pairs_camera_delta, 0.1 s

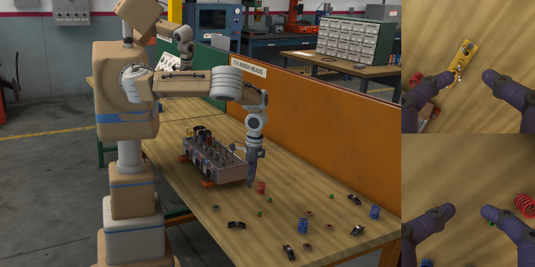R 181 172 1344, -3 93 38, 33 -34 88, 27, tips 0 -22 146, 0 21 146. L -77 -208 1930, -3 93 36, 51 -30 81, 30, tips 0 23 146, 0 -23 147. Base. Camera 750, 3 -93 -37

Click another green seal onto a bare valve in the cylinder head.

R: position x=+15 y=+44 z=-27 rotation rx=-0.2 ry=+0.2 rz=-0.3 grip=+1 thumb thumb_x=+0 thumb_y=+1 thumb_z=+0 index index_x=+0 index_y=+0 index_z=+0 | L: position x=+0 y=+0 z=+0 grip=+1 index index_x=+0 index_y=+0 index_z=+0 | base forward=+0 left=+0 turn_left=+0.0
